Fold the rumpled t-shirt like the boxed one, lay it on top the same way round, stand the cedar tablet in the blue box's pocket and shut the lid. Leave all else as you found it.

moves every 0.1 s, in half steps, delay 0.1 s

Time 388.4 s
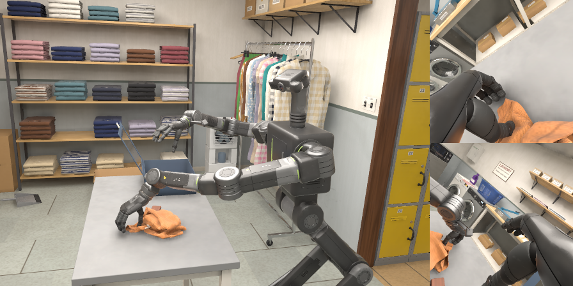C514 R446602636467582454452443433096t515488623i521606624m504606625r487607622l472604602e524599728 L420668568500600499593500538045t515484624i521423625m504423625r488423622l473421609e515609543

L502498499
hold
hold
hold
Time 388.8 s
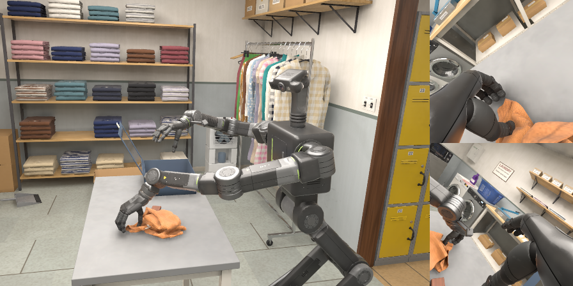C514 R446603636467582454452443433096t515488623i521606624m504606625r487607622l472604602e524599728 L420668568500600500592500538045t515483625i521423625m504423625r488423622l473421609e515609544

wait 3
Lt500499499
hold
hold
L504500499
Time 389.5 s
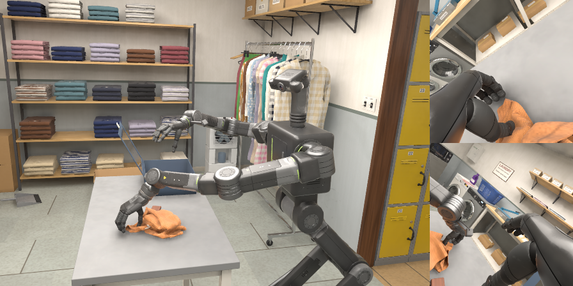C514 R446602636467582454452443433096t515488623i521606624m504606625r487607622l472604602e524599728 L420668568500600499592500538045t515483624i521423625m504423625r488423622l473421609e515609544

hold
L502502499
hold
L502502499
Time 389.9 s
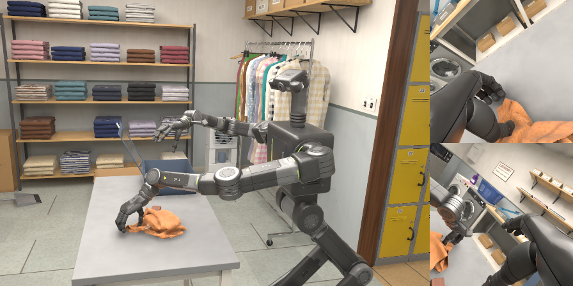C514 R446602636467582454452443433096t515488623i521606624m504606625r487607622l472604602e524599728 L420668569500600499593500538045t515483624i521423625m504423625r488423622l473421609e515609544

Lt500500501
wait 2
Lt500497500i500503500m500503500r500503500l500502500
L502504499t500494500i500504500m500505500r500505500l500504500
Li500504500m500505500r500505500
Li500504500m500505500r500505500l500504500
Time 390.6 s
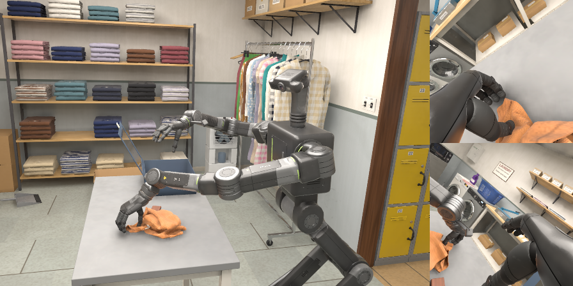C514 R446602636467582454452443433096t515488623i521606624m504606625r487607622l472604602e524599728 L420668569500600500592500538041t515482625i521426625m504426625r488425622l473423609e515609544

Lt500495500i500504500m500505500r500505500l500504500
Lt500495500i500504500m500505500r500505500l500504500
Lt500494500i500504501m500505500r500505500l500504500
Lt501493499i500504500m500505500r500505500l500505500
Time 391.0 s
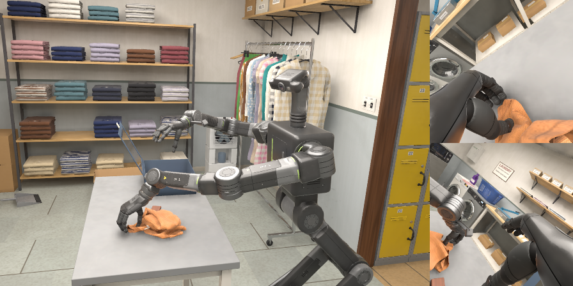C514 R446602636467582454452443433096t515488623i521606624m504606625r487607622l472604602e524599728 L420668569500600500592500538032t514479625i521431625m504432625r488432622l473428609e515609544

Lt501493499i500505500m500505500r500505500l500505500
Lt501493500i500506500m500505500r500505500l500505500
Li500505500m500505500r500505500l500506500
Lt500495500i500506500m500505500r500505500l500506500
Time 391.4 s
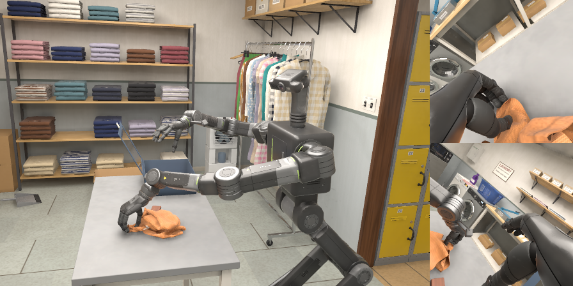C514 R446602636467582454452443433096t515488623i521606624m504606625r487607622l472604602e524599728 L420668569500600500592500538021t515473624i521436626m504439625r488438622l472434610e515609544

Lt500493500i500506500m500505500r500505500l500506500
Lt500493500i500506500m500505500r500505500l500506500
Lt501493500i500507500m500506500r500505500l500506500
Lt501497499i500507499m500506499r500505500l500506500
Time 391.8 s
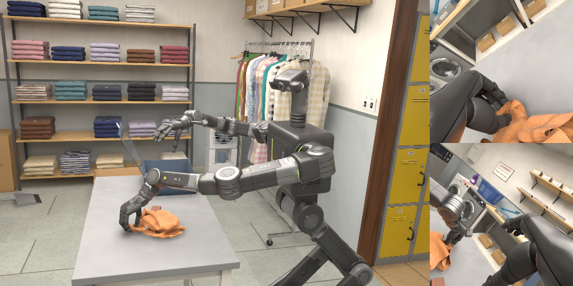C514 R446602636467582454452443433096t515488623i521606624m504606625r487607622l472604602e524599728 L420668569500600500592500538011t514469625i521442626m504444626r488444622l472442610e515609544

L503504497i500508499m500506500r500506500l500506500
Li500508498m500506499r500506500l501506500
Lt501494499i500503499m500501499
Lt503476492i499511495m500504496
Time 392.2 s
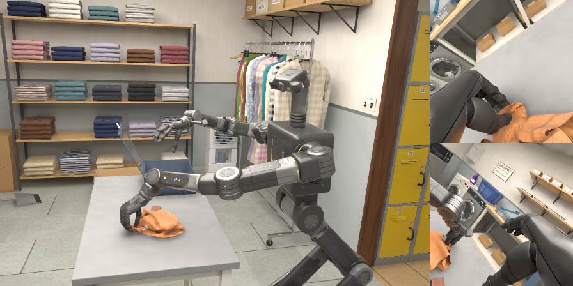C514 R446602636467582454452443433096t515488623i521606624m504606625r487607622l472604602e524599728 L420668568500600499593500538005t514469625i521448626m504451626r488451622l472449610e515609544

Lt505460482i498518491m501508494
Lt508453474i497524487m501512493
Lt508455474
hold
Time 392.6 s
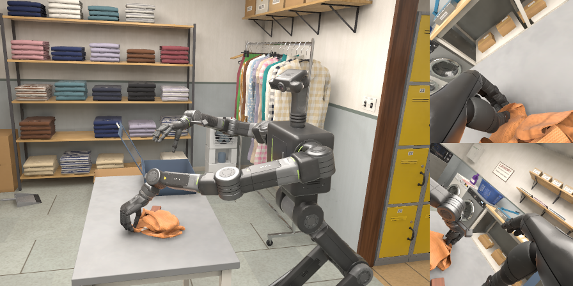C514 R446602636467582454452443433096t515488623i521606624m504606625r487607622l472604602e524599728 L420668569500600499593500538001t514465624i521449625m505449625r488453622l473451610e515609544

Lt508455474i497525487m501514493
hold
Li497526487m502515493
Lt508454473i496527486
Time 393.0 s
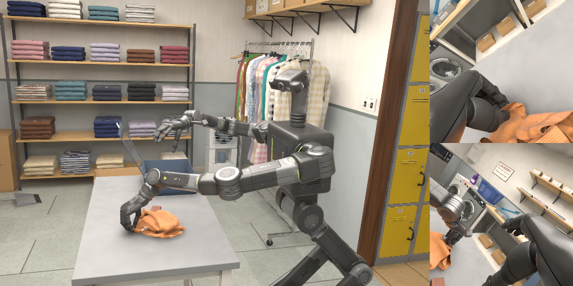C514 R446602636467582454452443433096t515488623i521606624m504606625r487607622l472604602e524599728 L420668569500600499593500538000t513464624i522449626m502450625r488453622l473451610e515609544

hold
Lm503515492
hold
hold
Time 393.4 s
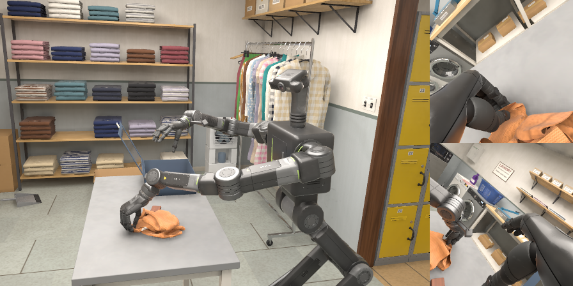C514 R446602636467582454452443433096t515488623i521606624m504606625r487607622l472604602e524599728 L420668568500600499593501538000t514465624i522450626m503450626r488453622l473451610e515609544

hold
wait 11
L505490497
L505476495502502500500
L505464495
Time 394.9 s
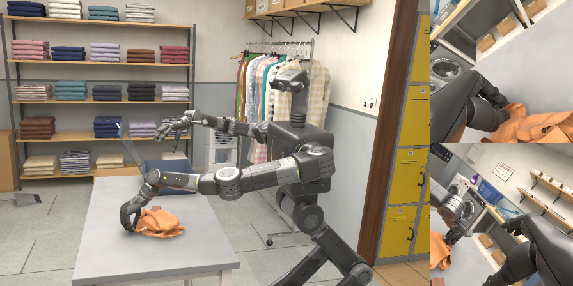C514 R446602636467582454452443433096t515488623i521606624m504606625r487607622l472604602e524599728 L420668568500600499593500538000t514465624i522450626m504449626r488453622l473451610e515609543

L508458494502502500500
L509454496500502500500
L508452494500504498500
L508452494
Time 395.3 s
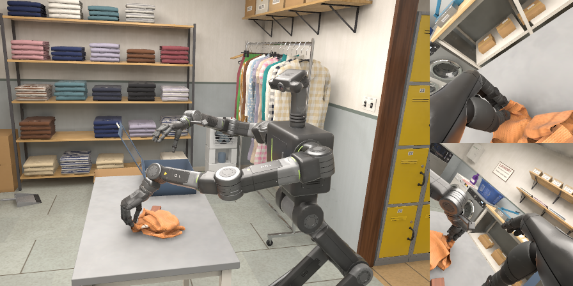C514 R446602636467582454452443433096t515488623i521606624m504606625r487607622l472604602e524599728 L421661567500600500593500537000t514465625i522450626m504449626r488453622l473451610e515607538

L508450492
L510450492500502500500
L512448493500504500500
L513446491500506502500
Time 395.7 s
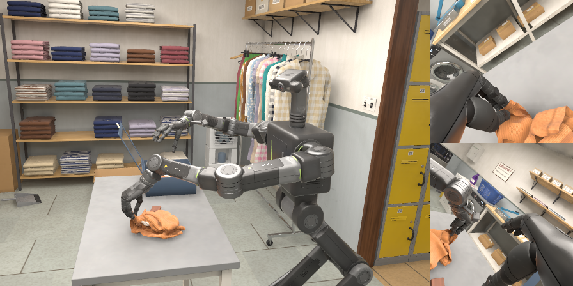C514 R446602636467582454452443433096t515488623i521606624m504606625r487607622l472604602e524599728 L422652567500600500594500535000t514465625i522450626m504449626r488453622l473451610e515603535

L513446491501506506500e504476468
L513446491500506508500
L515446491498506508500
L515444491499508506500
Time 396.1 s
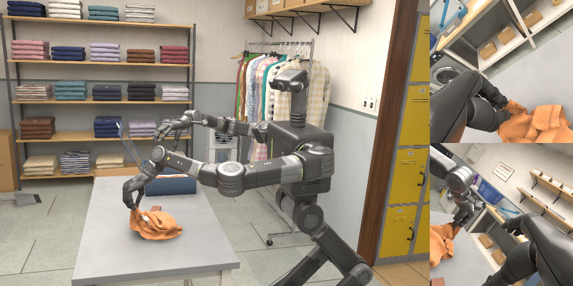C514 R446602636467582454452443433096t515488623i521606624m504606625r487607622l472604602e524599728 L424642565497600500595503532000t514465625i522450626m504449626r488453622l473451610e516599528

L515444489498508508500
L517442490500508508500
L517444488498506508500
L517442488498506508500
